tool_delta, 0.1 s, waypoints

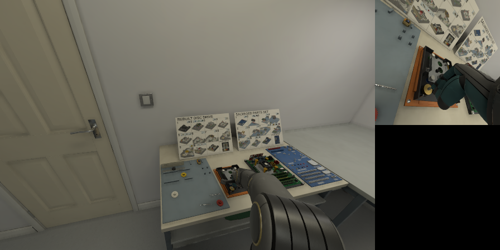R 243 586 440, 0 100 0, 31 0 95, 0, tips 17 37 68, 14 43 106, 5 36 62. Base. Camera 628, 0 46 89, 100 0 0

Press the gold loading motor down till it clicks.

R500500476500500499500t500500500i500500500m500500501 B500499500
